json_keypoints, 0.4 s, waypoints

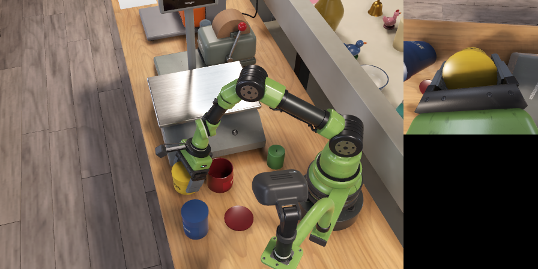R 364 150 61, 20 32 -93, 85 -53 0, 76. Camera -105 795 1093, 36 -57 -73, -86 -51 -3
{"arm": {"points": [340.4, 111.6, 171.9, 322.9, 175.5, 60.9, 404.7, 125.0, 60.6]}}

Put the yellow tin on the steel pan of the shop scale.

{"arm": {"points": [359.8, 61.0, 249.8, 351.9, 123.3, 138.7, 421.0, 71.3, 138.3]}}
